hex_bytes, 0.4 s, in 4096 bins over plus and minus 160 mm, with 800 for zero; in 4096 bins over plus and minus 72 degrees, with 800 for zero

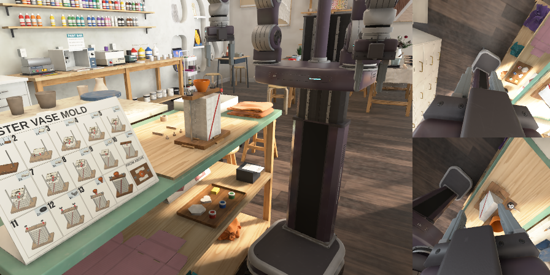R 46 103 1090, 1 100 0, -97 1 -22, 75. L 434 151 795, 0 100 1, -94 0 35, 42. Base. Camera 1307, -1 34 94, 100 3 0

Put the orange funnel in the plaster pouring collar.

done
